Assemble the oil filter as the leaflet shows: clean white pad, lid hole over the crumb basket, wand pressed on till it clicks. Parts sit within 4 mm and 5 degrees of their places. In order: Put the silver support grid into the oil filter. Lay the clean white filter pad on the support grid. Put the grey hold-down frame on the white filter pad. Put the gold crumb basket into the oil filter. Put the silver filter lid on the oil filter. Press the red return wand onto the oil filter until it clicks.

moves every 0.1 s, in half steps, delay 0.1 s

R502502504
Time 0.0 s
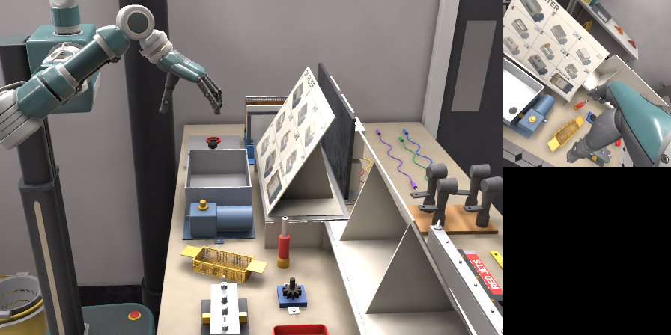C526 R467609545501600500599499514096t515488623i521606624m504606625r487607622l472604602e382604511

hold
R505502512504498500500
R511502525510498499500
R516502540516496498500
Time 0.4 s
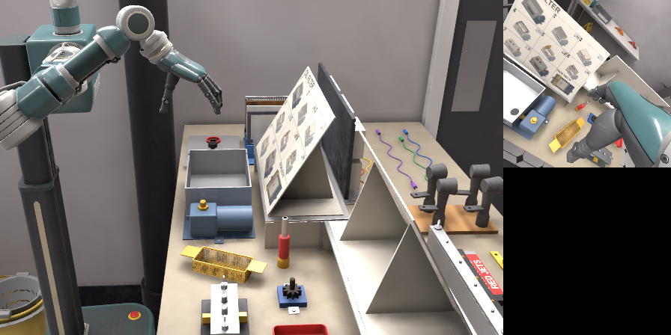C526 R468609548501600504599498515096t515488623i521606624m504606625r487607622l472604602e383604511

R520504556524494497500
R522502570530492499500
R521500582538492500500
R522494594547494503500
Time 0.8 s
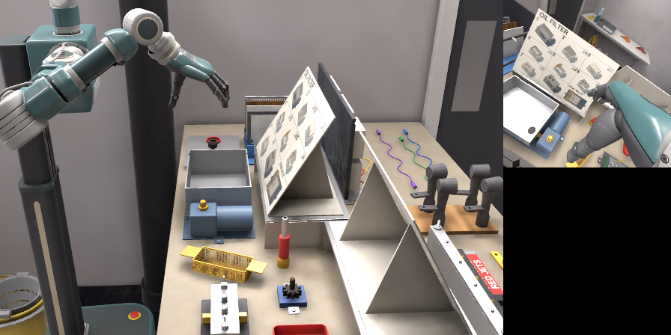C526 R471609563501597526598494520096t515488623i521606624m504606625r487607622l472604602e386604511

R519488605555494506500
R518480611561494510500
R514470611568498513500
R514460609575502520500
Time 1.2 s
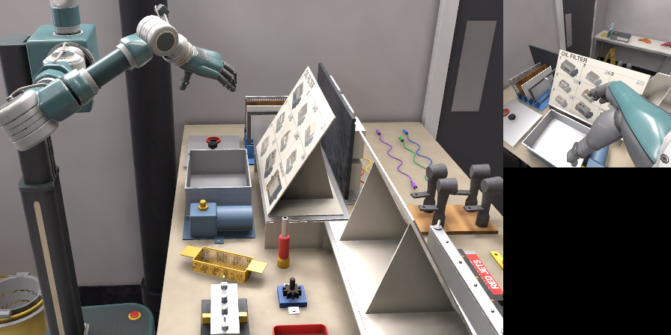C526 R474602590492571570598493519096t515488623i521606624m504606625r487607622l472604602e392604512

R515452605582504530500
R520446594586506537500
R528442577587510545500
R541444560588514553500
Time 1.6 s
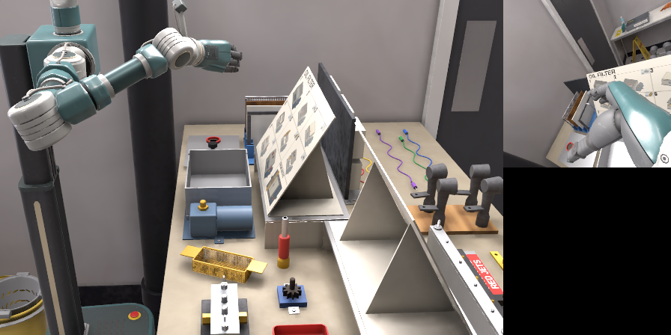C526 R478588609484513598598512515096t515488623i521606624m504606625r487607622l472604602e399605513

R553452543589518563500
R565468525590522571500
R575484510589524577500
R579496502587524581500
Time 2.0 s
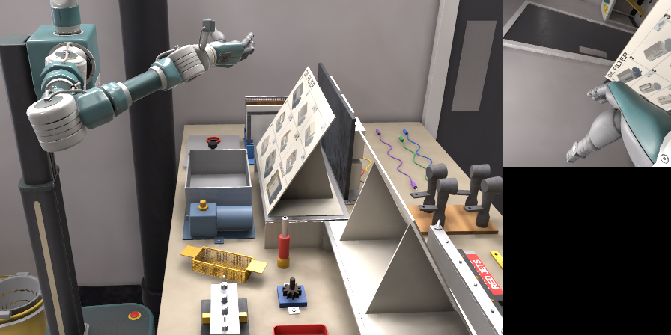C526 R491579612505453588586547519096t515488623i521606624m504606625r487607622l472604602e407607514

R574504500586524587500
R564510501588522591500
R553520504589518595500
R545542511589516597500
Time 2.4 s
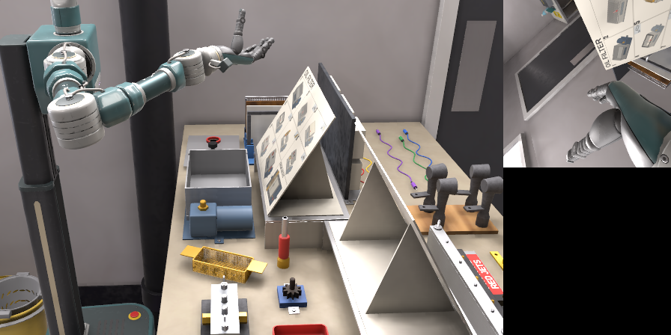C526 R506581611559431543548572549096t515488623i521606624m504606625r487607622l472604602e416607518

R542556520585516596500
R538574532578514594500
R528582539572514593500
R515586547566516590500e545498525
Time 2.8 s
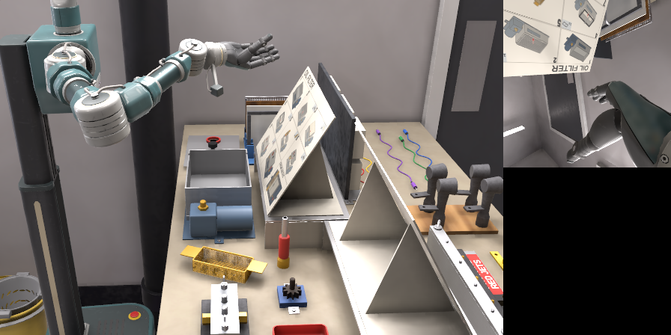C526 R515597615597475504510552585096t515488623i521606624m504606625r487607622l472604602e429608524

R497584551557518586500e543496528
R484582554549518581500e539496526
R471576553542518576500e535502528
R465564550536518571500
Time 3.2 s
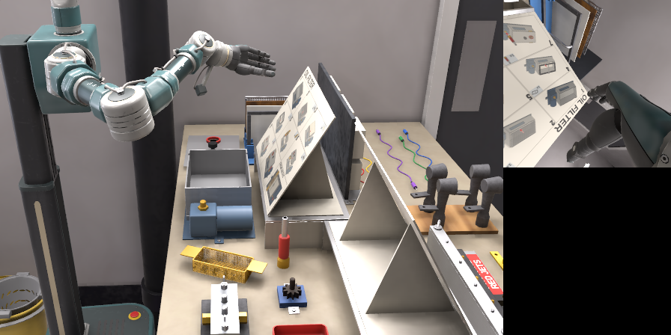C526 R511616625593536492501519598096t515488623i521606624m504606625r487607622l472604602e440608532

R461556546529518563500
R458548545522516558500
R462542540517514550500
R467534534513512543500
